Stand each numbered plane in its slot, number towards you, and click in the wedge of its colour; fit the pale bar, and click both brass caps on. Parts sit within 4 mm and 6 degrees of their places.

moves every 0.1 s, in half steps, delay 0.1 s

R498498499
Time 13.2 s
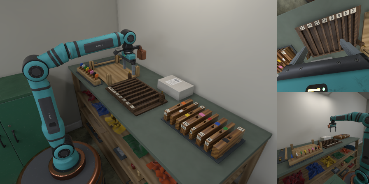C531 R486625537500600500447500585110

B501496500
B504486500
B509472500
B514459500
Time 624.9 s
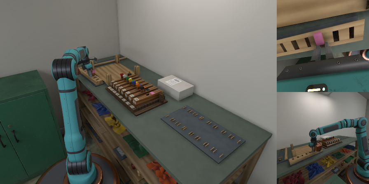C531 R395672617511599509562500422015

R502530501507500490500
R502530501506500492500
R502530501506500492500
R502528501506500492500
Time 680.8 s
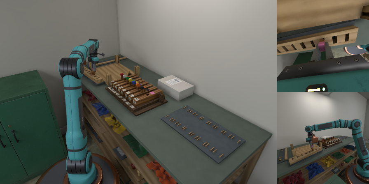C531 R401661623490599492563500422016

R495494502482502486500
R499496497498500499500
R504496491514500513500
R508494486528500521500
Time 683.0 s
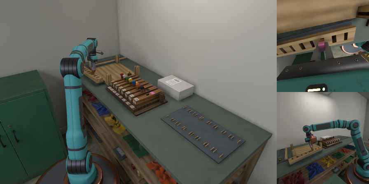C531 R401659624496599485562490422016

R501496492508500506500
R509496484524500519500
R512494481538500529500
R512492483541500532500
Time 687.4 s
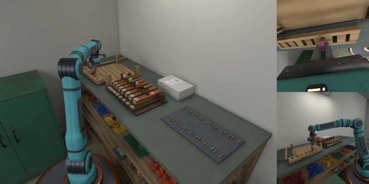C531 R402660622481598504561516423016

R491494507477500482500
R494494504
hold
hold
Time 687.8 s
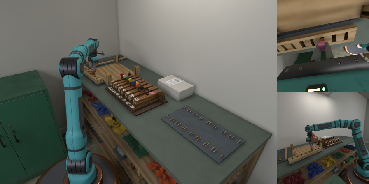C531 R401660623489599494562502421016

R500492496
R499492497498498499500
R495490502485498489500
R492492509472498479500
R490494509474500480500
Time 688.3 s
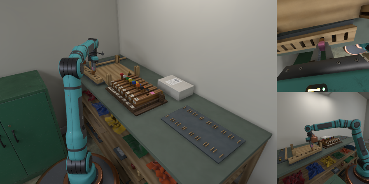C531 R401659623491599492562499421016

R494498504487498490500
R502496490509498508500
R510494482526498522500
R513492479539500532500
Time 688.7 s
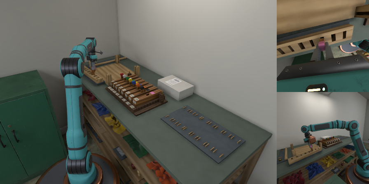C531 R400659625498599483562488422016

R512490481542500533500
R508492486534500523500
R503494493515500511500
R496496505492500494500
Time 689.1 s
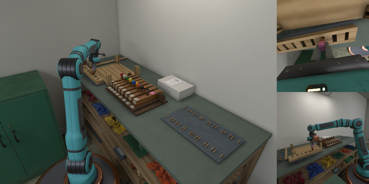C531 R403659622481598504562515423016

R489494511474500480500
R485494515462500471500
R485494515461500470500
R492496509471500477500
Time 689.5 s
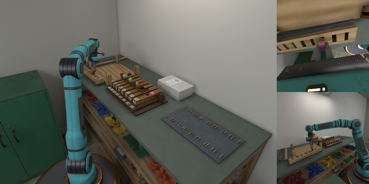C531 R401659623489599493562501422016

R495498502485500489500
R501496492508500506500
R509496484528500521500
R513496479539500530500
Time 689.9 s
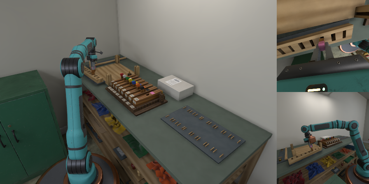C531 R400659625498598482562487422016

R516496478542500533500
R509494484531500524500
R503494493515500511500
R494492504492500494500
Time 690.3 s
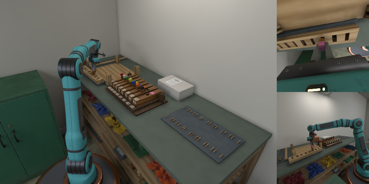C531 R403659622481598504561515423016

R489492511474500480500
R487494514461500470500
R487498514458498467500
R490498509470498479500
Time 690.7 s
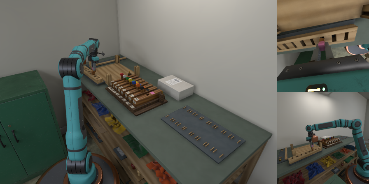C531 R401659623490599493562501421016

hold
R501494492509500508500
R509490484529500523500
R513490479543500531500
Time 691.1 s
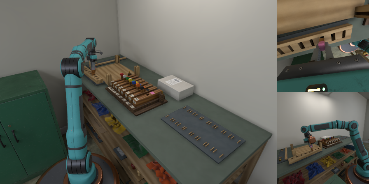C531 R400660625498598482561487422016

R513492479543498531500
R507502488532500522500
R502502494513500510500
R496502505489500491500
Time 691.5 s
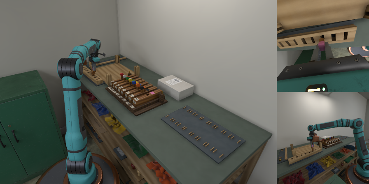C531 R402659622480598505562517423016

R492498509472500479500
R490496509474500480500
R495496502
hold
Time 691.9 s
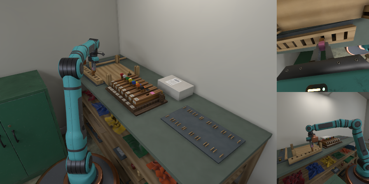C531 R401659623488599495562504422016

hold
R501496498499500497500
hold
R499498497
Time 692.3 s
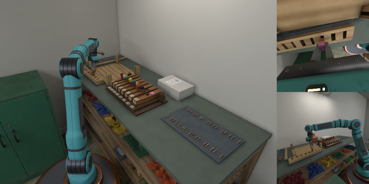C531 R401659623489599493562501422016

R500494496
R500480496
R502462494500502500500
R514438482500514500500
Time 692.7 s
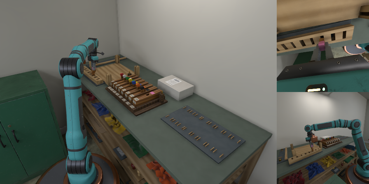C531 R401658623490599493562500422016

R534420467500528500500
R558418444502548501500
R576430428502560501500
R589446418500572500500
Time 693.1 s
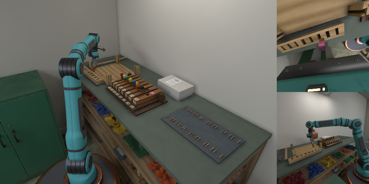C531 R407647619489599494550501413016

R593456414501574498500
R596466413499578497500
R597472411501578498500
R599478410501580498500
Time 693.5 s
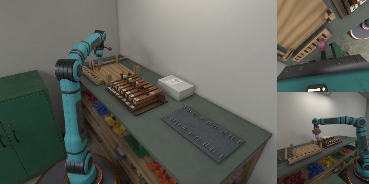C531 R423639604488599500508501400016

R599480410501578498500
R599480410499578497500
R599482410498578499500
R602482409498580499500
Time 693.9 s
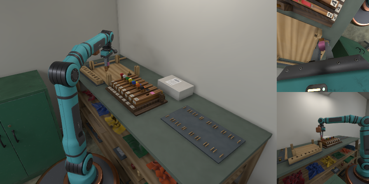C531 R438636591489599505465501406016

R602482409501580498500
R602482409499580497500
R600482408499580497500
R600482408498580499500
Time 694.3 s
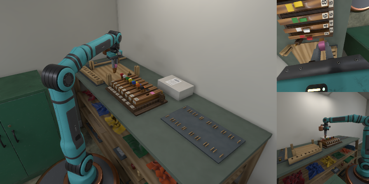C531 R458633573493599510421500438016

R602482409499578497500
R602482409499578497500
R602484409499578497500
R603486407498580499500
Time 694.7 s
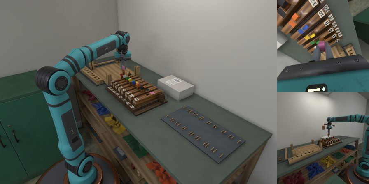C531 R476630558498599511402500483016

R601488406498580499500
R601494406498580499500
R602502409498580499500
R602514409498578499500
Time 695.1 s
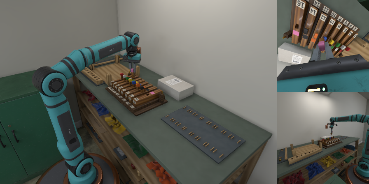C531 R494628541503599510405500532016

R599528412498576499500
R586550421498566499500
R569566436499554497500
R543568460499534497500
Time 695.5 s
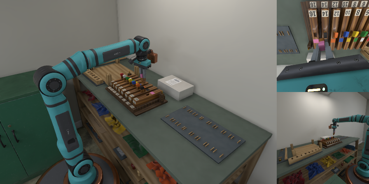C531 R512633526507599508430499571016

R522556479499518497500
R508534492
hold
hold
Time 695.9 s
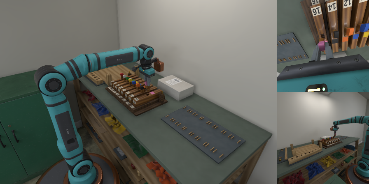C531 R518643521508599506442500581016

hold
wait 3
R497498501
hold
hold
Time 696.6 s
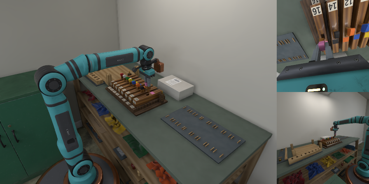C531 R518644521509599506442500581016

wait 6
R498516499501500503500
R499534502500500504500
R500550500
R500550500
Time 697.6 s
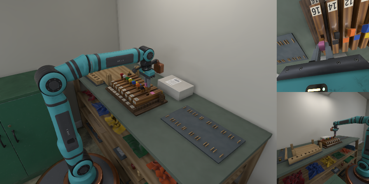C531 R518646521507600506442499581016

R498546499
R498540499500500500500
R498532499
R498522499
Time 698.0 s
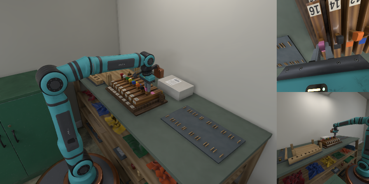C531 R518655521507600506442499581016

hold
hold
hold
R498506499499500502510
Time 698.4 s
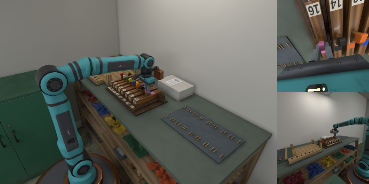C531 R518657521507600506442499581016

R498506499499500502507
hold
hold
R499486497
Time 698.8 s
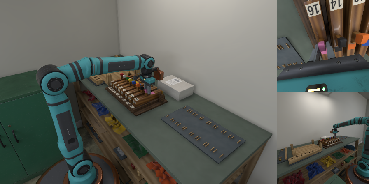C531 R518659521506600506442499581023

R500470500497500501500
R504456502496500505500
R505450504492500509500
R505458504491500511500
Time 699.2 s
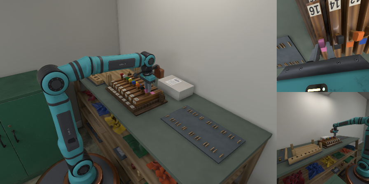C531 R518654522505600504442499581023

hold
hold
R499496497
R499498497500500500478
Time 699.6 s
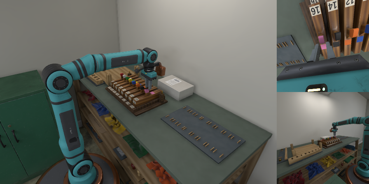C531 R519650522500600500442500581023

hold
R498498499
hold
R498502499
R498512499
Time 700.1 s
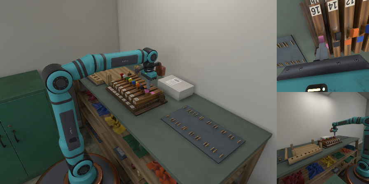C531 R519650522500600500442500581000

R498520499
R498524499
R500526500
R502530501
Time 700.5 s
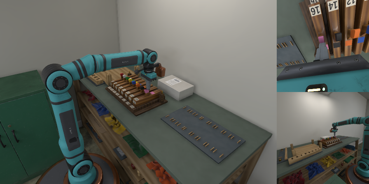C531 R519651522500600500442500581000

R498532499
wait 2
R498524499
R498512499
R498492499
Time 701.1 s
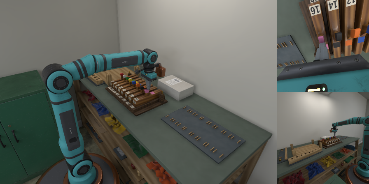C531 R519651522500600500442500581000

R498472499
R497460497
R497460497
R497476497
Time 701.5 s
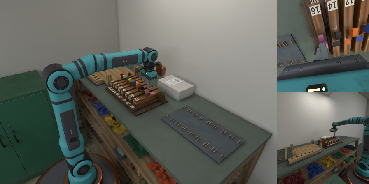C531 R519648522500600500442500581000

R498488499
hold
hold
hold
